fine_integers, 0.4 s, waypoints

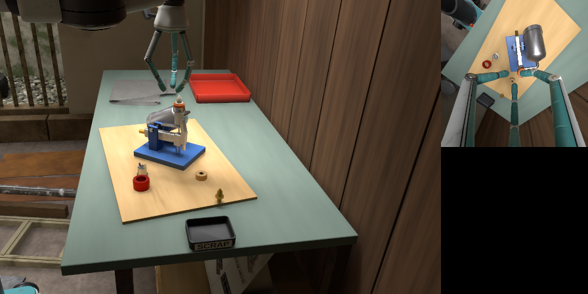R 583 19 240, -1 0 -100, 99 17 -1, 29, tips 0 -21 200, 18 10 200, -18 10 199. Camera 403 -923 562, 29 84 -46, 95 -30 5
58340,1893,24024,-20185,-23954,84,2866,0,-2090,19961,1778,1032,19972,-1789,1047,19945

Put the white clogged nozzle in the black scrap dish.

60626,2945,23100,-20231,-24006,0,2826,0,-2070,19924,1764,1035,19977,-1798,1100,19953
